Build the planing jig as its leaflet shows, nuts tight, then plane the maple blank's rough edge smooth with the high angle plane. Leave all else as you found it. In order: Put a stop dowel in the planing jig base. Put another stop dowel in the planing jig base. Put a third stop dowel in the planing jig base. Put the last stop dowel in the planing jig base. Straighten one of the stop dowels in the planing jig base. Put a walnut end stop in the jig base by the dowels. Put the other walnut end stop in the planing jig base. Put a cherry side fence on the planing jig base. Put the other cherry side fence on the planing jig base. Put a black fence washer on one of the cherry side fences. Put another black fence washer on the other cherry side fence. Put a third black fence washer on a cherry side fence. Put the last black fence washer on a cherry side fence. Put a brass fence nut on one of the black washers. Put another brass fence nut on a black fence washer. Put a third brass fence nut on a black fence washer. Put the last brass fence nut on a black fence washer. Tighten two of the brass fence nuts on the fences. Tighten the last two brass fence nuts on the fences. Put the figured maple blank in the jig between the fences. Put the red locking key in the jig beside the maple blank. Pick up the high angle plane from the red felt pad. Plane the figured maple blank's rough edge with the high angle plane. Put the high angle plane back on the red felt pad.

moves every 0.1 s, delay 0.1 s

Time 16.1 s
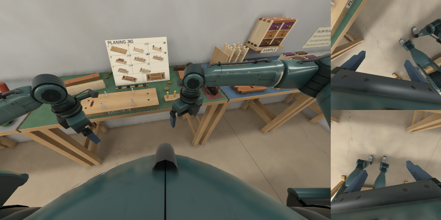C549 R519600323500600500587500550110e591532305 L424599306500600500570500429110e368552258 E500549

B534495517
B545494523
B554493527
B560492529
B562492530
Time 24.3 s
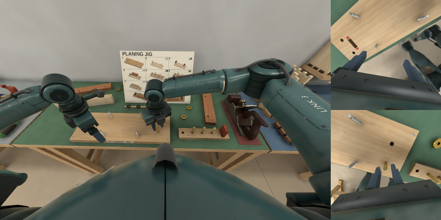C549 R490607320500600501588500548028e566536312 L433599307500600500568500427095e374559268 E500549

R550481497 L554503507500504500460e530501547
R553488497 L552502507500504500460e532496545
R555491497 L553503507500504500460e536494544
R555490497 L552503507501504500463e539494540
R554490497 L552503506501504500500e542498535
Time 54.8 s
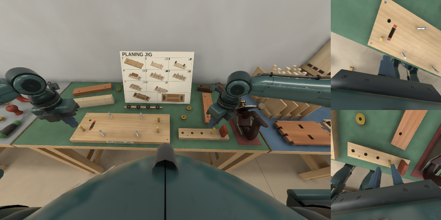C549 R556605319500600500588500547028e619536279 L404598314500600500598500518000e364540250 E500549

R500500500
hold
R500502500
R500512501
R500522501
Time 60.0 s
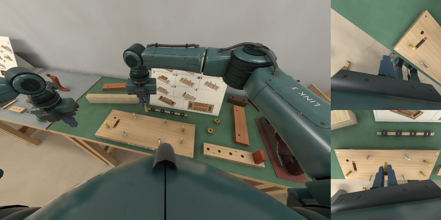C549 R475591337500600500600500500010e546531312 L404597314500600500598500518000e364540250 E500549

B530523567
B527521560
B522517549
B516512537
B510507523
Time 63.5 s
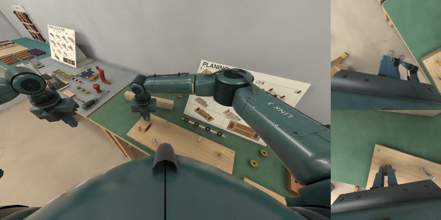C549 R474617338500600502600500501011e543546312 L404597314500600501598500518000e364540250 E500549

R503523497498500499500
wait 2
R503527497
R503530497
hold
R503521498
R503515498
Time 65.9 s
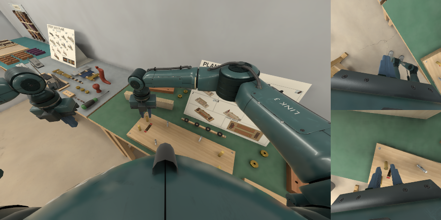C549 R474608336500600501600500502026e544540312 L404597314500600500598500518000e364540250 E500549

R500486500
hold
hold
R500501500500500500474
hold
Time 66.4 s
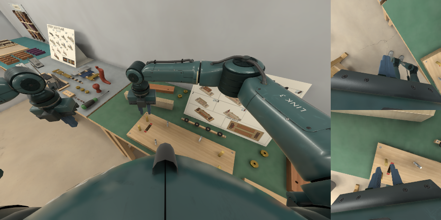C549 R474604336500600501600500502021e545538312 L404597314500600500598500518000e364540250 E500549

hold
hold
hold
hold
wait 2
R500504500
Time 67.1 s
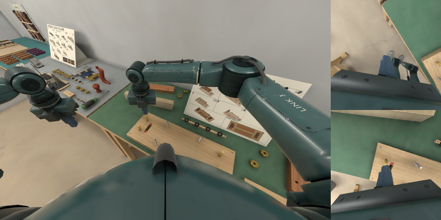C549 R474604336500600501600500502000e545538312 L404597314500600500598500518000e364540250 E500549

R500508500
R500510500
R500510500
R500510500
R500510500
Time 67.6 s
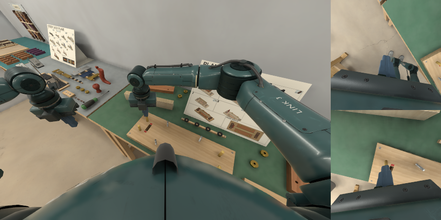C549 R474609337500600501600500502000e544541312 L404597314500600500598500518000e364540250 E500549

R500510500
R500510501
R500513501
R500516501
R500517500
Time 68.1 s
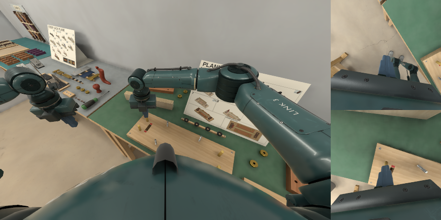C549 R473611337499600502600500502000e544542312 L404597314500600501598500518000e364540250 E500549

hold
hold
R500520500
R500522500
R501524500
R501527501
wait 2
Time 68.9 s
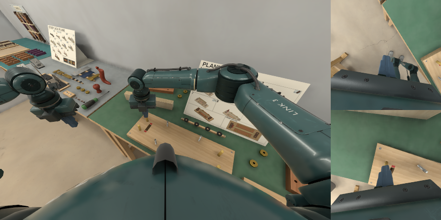C549 R473611338499600502600501502000e543543313 L404597314500600501598500518000e364540251 E500549

hold
R501519500
R501512500
R501504500e502497500
R501497500
R501496500
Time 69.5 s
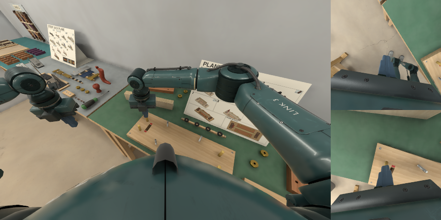C549 R474611337500600501600500502000e544541312 L404597314500600500598500518000e364540250 E500549

R500496500
hold
hold
R500501500500500500526
hold
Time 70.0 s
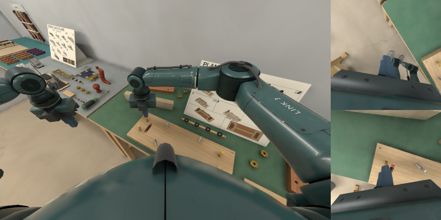C549 R474610337500600501600500502000e544541312 L404597314500600500598500518000e364540250 E500549

hold
hold
hold
hold
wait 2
R501511500
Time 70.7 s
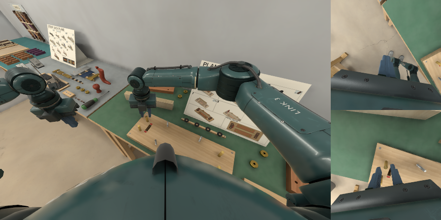C549 R474610337500600501600500502026e544541312 L404597314500600500598500518000e364540250 E500549

R501521500499500500500
R500520501
R500511501
R500505500
hold
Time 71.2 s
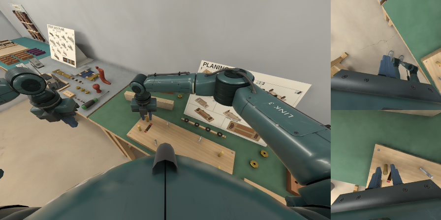C549 R474617337500600500600500502026e543546311 L404597314500600500598500518000e364540250 E500549

hold
R500500500500500499474
hold
R500500500500500500500
hold
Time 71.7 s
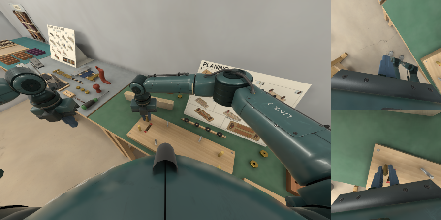C549 R474617337501600500600499502011e543546311 L404597314500600500598500518000e364540250 E500549

hold
hold
R500499500
R500498500
hold
hold
R501498500500500500518
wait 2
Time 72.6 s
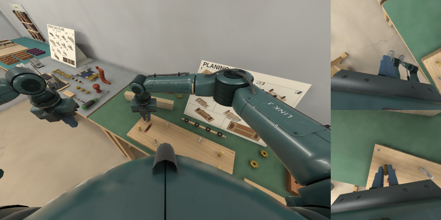C549 R474617337500600500600500501022e543545311 L404597314500600500598500518000e364540250 E500549

hold
hold
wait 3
R499485499500499500500
R498470496500496500497
R492470484500484500500e498481502
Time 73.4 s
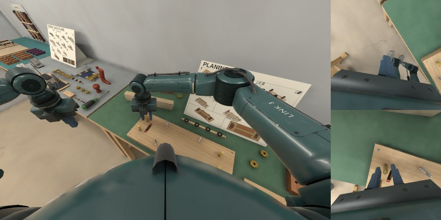C549 R474612336500600501600500503028e544542311 L404597314500600500598500518000e364540250 E500549

R485480472500471500500e494486500 Le500501500
R483493468500467500500e489495499
R485502473500471500500
R491505484499482500500
R497502494
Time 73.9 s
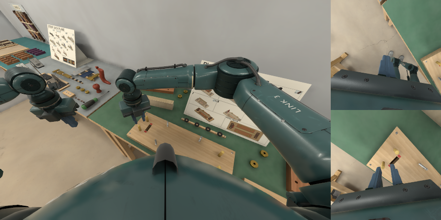C549 R467606323500600501587500549025e540539311 L404597314500600500598500518000e364540250 E500549

R500501499500499500500
R500500500
R500502500
R499510500
R499520500
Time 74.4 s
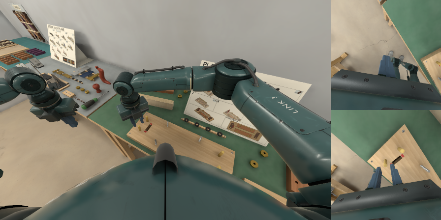C549 R466607323500600500586500551025e540540311 L404597314500600500598500518000e364540250 E500549

R499522500
R500519500
R500513500
R500508500
hold
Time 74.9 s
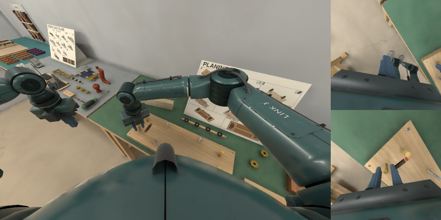C549 R466616322500600500586500551025e539545310 L404597314500600500598500518000e364540250 E500549

R500501500
R500500500500500500475
hold
hold
hold
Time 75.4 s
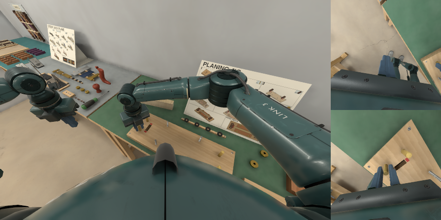C549 R466617322500600500586500551011e539545310 L404597314500600500598500518000e364540250 E500549

hold
hold
R500491500
R500484500500502500500
R500484500500512500500e502490501
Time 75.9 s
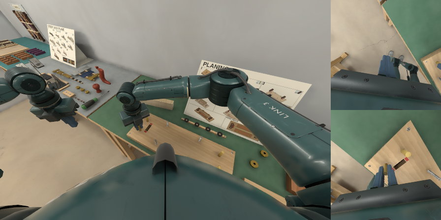C549 R466614322500600500587500550010e539544310 L404597314500600500598500518000e364540250 E500549

R500489500500524500500e500490501
R500494500499535500500
R500497500499543500500
R500497501500546500500
R500498500500546500500
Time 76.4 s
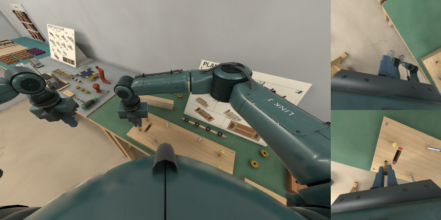C549 R466610323500600500599500486010e539541311 L404597314500600500598500518000e364540250 E500549

R500499500500545500500e501497500
R500499500500542500500
R500499500500526500500
R500500500500509500500
hold
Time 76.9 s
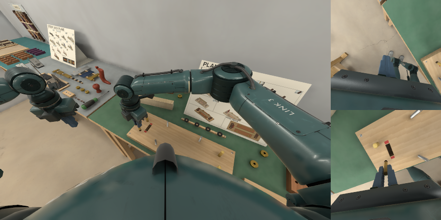C549 R466609323500600500576500435010e539541311 L404597314500600500598500518000e364540250 E500549

hold
R500502500
R500505500501500500500
R500508499
R500510499
R500510500
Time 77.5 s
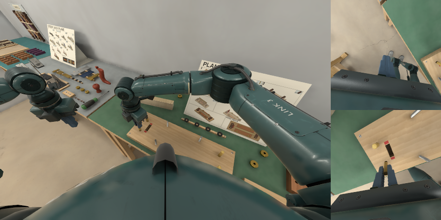C549 R466612322500600501576500435010e539543311 L404597314500600500598500518000e364540250 E500549

R501511500
R501515500
R501517500
R501519500
R502522499
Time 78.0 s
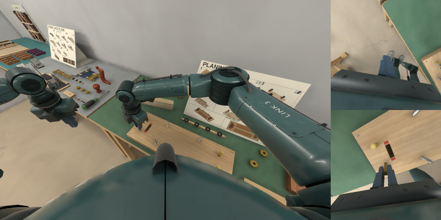C549 R466614323500600501576501435010e539545311 L404597314500600500598500518000e364540250 E500549

R502522499
R502520499
R502517499
R502516499499500499500
hold
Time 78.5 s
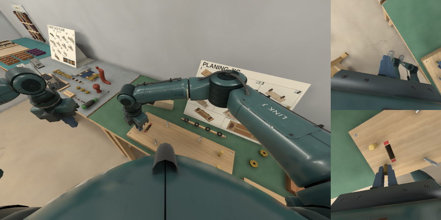C549 R466617323500600502576501435010e539546311 L404597314500600500598500518000e364540250 E500549

hold
R501507500
R500499500
R500498500
R500497500
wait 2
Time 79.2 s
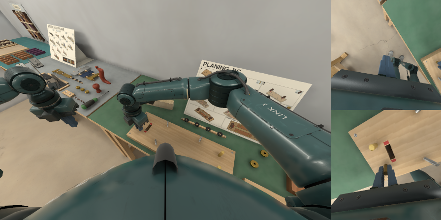C549 R466617322500600501576500435010e539546310 L404597314500600500598500518000e364540250 E500549

R500497500500500500518
hold
R501499500
hold
hold
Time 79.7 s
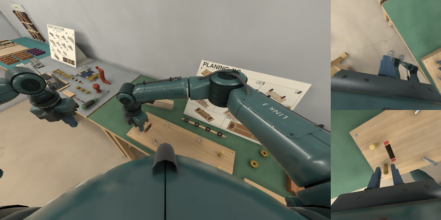C549 R466616322500600501576500435028e539546310 L404597314500600500598500518000e364540250 E500549

hold
R502485500e502488502
R506469499500502500526
R521466498501507500500
R538472496501512500500
R548476496501515500500
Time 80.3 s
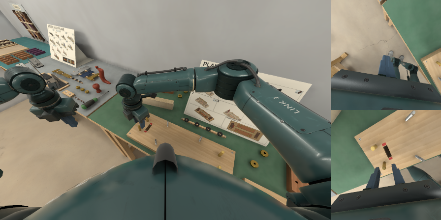C549 R473605322500600502571501430042e549537312 L404597314500600500598500518000e364540250 E500549

R550477495501517500500e550481499
R550478494501517500500e550482496 Le500499501
R551478494501517500500
R551478495501517500500
R551479495501516500500
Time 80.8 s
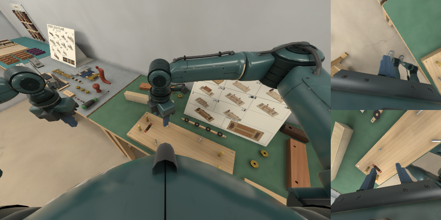C549 R499592319500600505546504411054e577529309 L404597314500600500598500518000e364540250 E500549

R551478496501516500500
R551478495501517500500
R551478495501517501500e546488471
R551478495502517501500
R550478495502516501500
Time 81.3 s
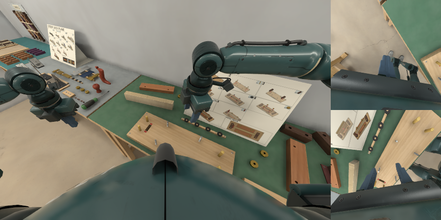C549 R527580317500600508517507402054e603524295 L404597314500600500598500518000e364540250 E500549

R550478495501516501500
R551478496501517500500
R550479496501516501500
R551481496501517501500
R552483496502517501500
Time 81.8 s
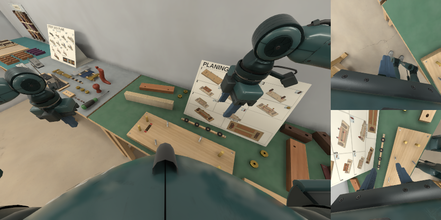C549 R555568314500599510485510402054e622524272 L404597314500600500598500518000e364540250 E500549

R552487496502517501500
R553491495502517502500
R555495495502518502500
R554498496502518502500
R554499496501518502500
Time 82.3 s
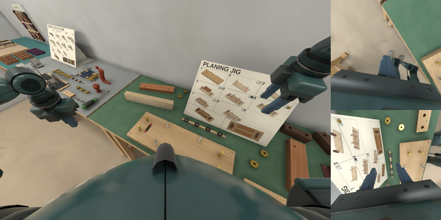C549 R584563311501599514454513412054e631531247 L404597314500600500598500518000e364540250 E500549

R554500496501517502500
R554500496502517502500
R555500496502518502500
R555500496502518502500e500509478
R554500496502518502500e499510483 Le501503500
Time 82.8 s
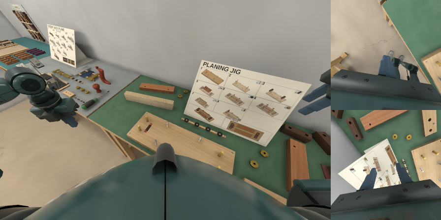C549 R614563309501599516427512433054e632537231 L404597314500600500598500518000e364540250 E500549

R554499496502518502500
R555499497502517503500
R555500496502517503500
R554500496503517503500
R555500496503518503500
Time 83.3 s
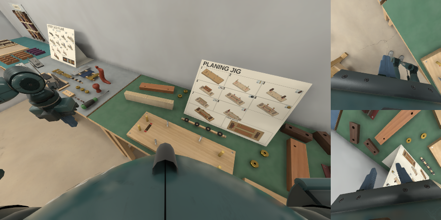C549 R644562306501598519408509461054e632538227 L404597314500600500598500518000e364540250 E500549

R556500496502518503500
R555500497502518503500
R555501498502517503500
R554507497502517503500
R550517498502516503500
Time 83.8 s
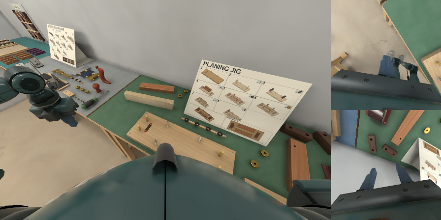C549 R674563303501597523400503493054e633535234 L404597314500600500598500518000e364540250 E500549

R538532499502512502500
R525544501501508501500
R512552502
R503555502
R500556501501501500500
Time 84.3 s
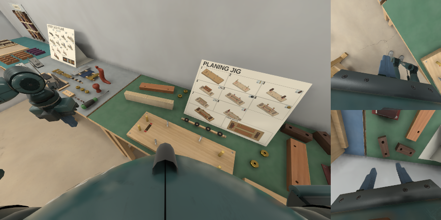C549 R689584302502597524400500510054e632536237 L404597314500600500598500518000e364540250 E500549

R499555501
R499549501
R499541501
R500524500
hold
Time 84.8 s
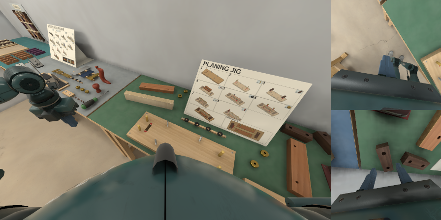C549 R689610302502597524401500510054e632538241 L404597314500600500598500518000e364540250 E500549

hold
hold
R500500500
hold
R499507499
R498519498
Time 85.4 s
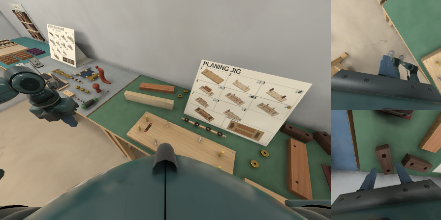C549 R689611302502597525401500510054e632538241 L404597314500600500598500518000e364540250 E500549

R498527498499499500500
R500527499
R500522500500500499500
R500514500
R500507500
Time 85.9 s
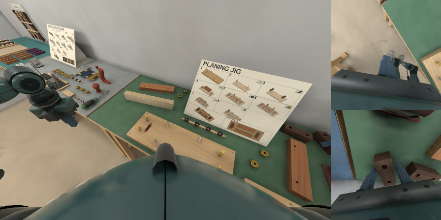C549 R688623301503597524400501509054e632541245 L404597314500600500598500518000e364540250 E500549

R500503500
hold
hold
R500499500500500501460
R500499500500500501460
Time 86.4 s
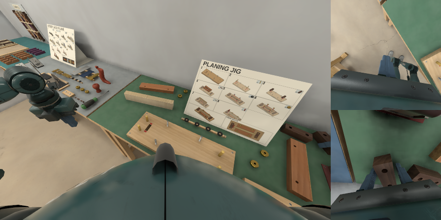C549 R688625301503597524400501509054e632542246 L404597314500600500598500518000e364540250 E500549

R500500500500500500460
R500500500500500499460
R500500500500500500490
R500500500500500500490
R500500500500500500490
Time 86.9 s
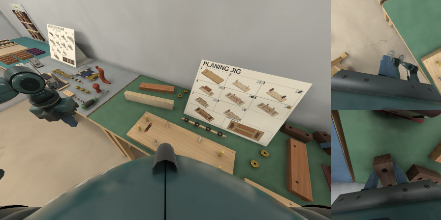C549 R688624301503597524400500510039e632542246 L404597314500600500598500518000e364540250 E500549

hold
hold
hold
hold
R500483500
R499466500
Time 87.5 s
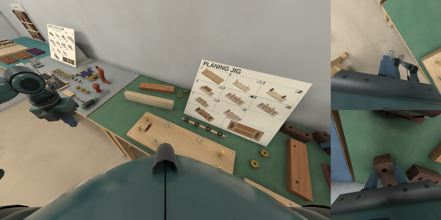C549 R688622301503597524400501509039e632541245 L404597314500600500598500518000e364540249 E500549

R500455500
R500451500
R500450500
R500451499
R501451499500499500500
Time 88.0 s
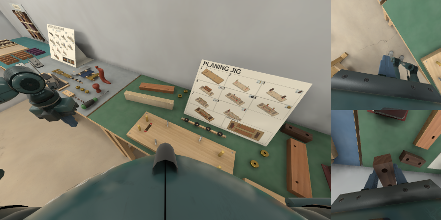C549 R688596301503597524400500510039e633536236 L404597314500600500598500518000e364540250 E500549

R501451500
R499452500
R497452501500499499500
R489454501499496499500
R478459503498492498500
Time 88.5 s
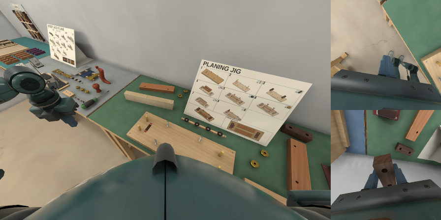C549 R686570301502597524400501507039e632534237 L404597314500600500598500518000e364540250 E500549

R465470505498488497500
R453481506497484497500
R447492506496481498500
R445499507496480498500e500505490 Le501500500
R444502508496480498500
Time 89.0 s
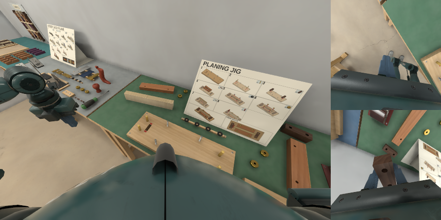C549 R662560305502598519403506477039e632535231 L404596314500600500598500518000e364540250 E500549

R445501507497481499500
R445501507497481499500
R445502507496480499500
R444502508496480500500
R445501508497481500500
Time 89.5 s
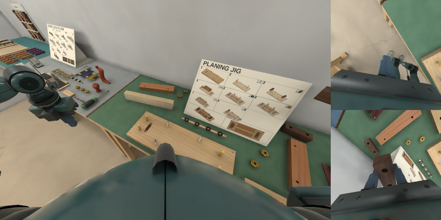C549 R633560309500599513418507444039e633535232 L404596314500600500598500518000e364540250 E500549

R445501508497480500500
R446501507497480500500
R445501507497480500500
R445500507497481500500e496495529
R446500507497481500500e494492531
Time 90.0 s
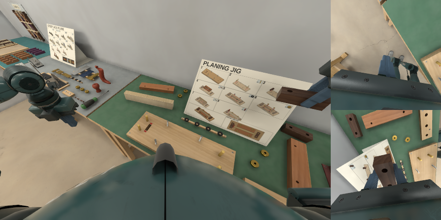C549 R603561313497600506444504417039e632533245 L404596314500600500598500518000e364540250 E500549

R447500507497481500500
R446501508498480501500
R446502508498480501500
R447505507498481501500
R447509507497481501500
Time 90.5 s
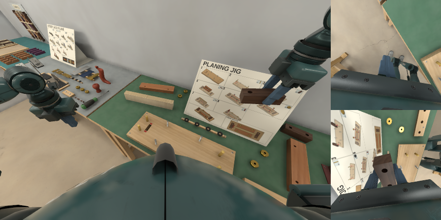C549 R573562318496600501478500403039e626530266 L404597314500600500598500518000e364540250 E500549

R449513507498481502500e479496538
R450517507498482502500
R450519507498482502500
R451521507498482502500
R452522507499483502500
